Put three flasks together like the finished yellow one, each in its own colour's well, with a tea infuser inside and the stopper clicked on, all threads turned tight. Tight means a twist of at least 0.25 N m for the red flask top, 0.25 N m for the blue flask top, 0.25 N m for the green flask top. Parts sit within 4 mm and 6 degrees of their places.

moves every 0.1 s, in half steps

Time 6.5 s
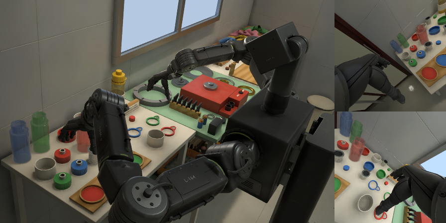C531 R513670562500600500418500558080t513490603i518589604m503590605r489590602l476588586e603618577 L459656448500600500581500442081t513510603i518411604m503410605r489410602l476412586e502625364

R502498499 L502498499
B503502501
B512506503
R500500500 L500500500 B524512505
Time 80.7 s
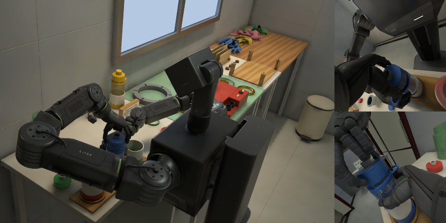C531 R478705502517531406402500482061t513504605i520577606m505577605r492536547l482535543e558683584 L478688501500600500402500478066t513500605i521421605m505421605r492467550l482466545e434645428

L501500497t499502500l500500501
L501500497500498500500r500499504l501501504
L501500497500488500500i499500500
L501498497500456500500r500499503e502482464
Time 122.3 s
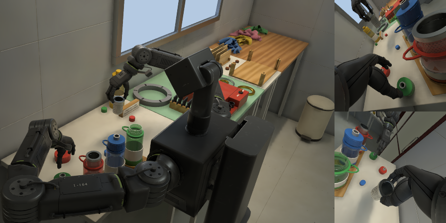C531 R475677555499600501419500441043t513510604i520567605m505566605r492535548l482535543e562654587 L436706488501600500475500403069t513501604i520420606m505420605r492466554l482467549e437659393

R572446396499460498500 L481594506
R574454395499458498500e505470496 L492568501501496502500
R572466396499458498500e505468496 L497536499
R568480402497462499500
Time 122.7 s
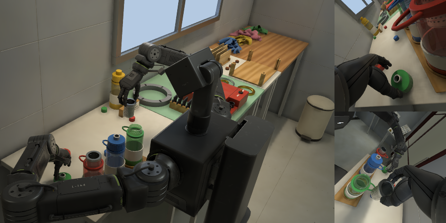C531 R487669537499600501436500423043t513510604i520567605m505566605r492535547l482535542e563650586 L433720489500600500479500402069t513502604i520420606m505420605r492466556l482467550e437664394

R553500426497472499500 L504504498
R534516452497482499500
R516518477 L502500499
R507510490499496498500
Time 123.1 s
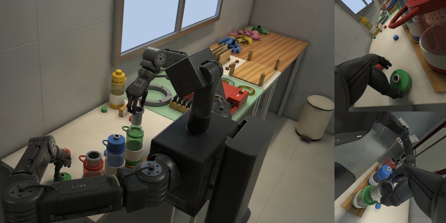C531 R494670527499600500446500416043t513510604i520567605m505566605r492535547l482535542e564649586 L433720489500600500479500402069t513502604i520420606m505420605r492466556l482467550e437664394

R503502497499498498500
hold
hold
R502508499497500499500
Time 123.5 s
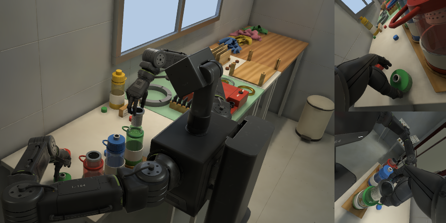C531 R494671527500600500447500415043t513510604i520567605m505566605r492535547l482535542e563650586 L433720489500600500479500402069t513502604i520420606m505420605r492466556l482467550e437664394

R500518500495500498500
R500524500
R502528499
R501538497
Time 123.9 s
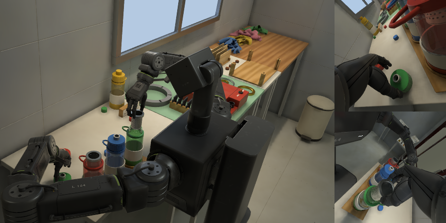C531 R494674527501600498447499415043t513510604i520567605m505566605r492535547l482535542e564652586 L433720489500600500479500402069t513502604i520420606m505420605r492466556l482467550e437664394

R503550497
R502558499
R502558499
R502544499
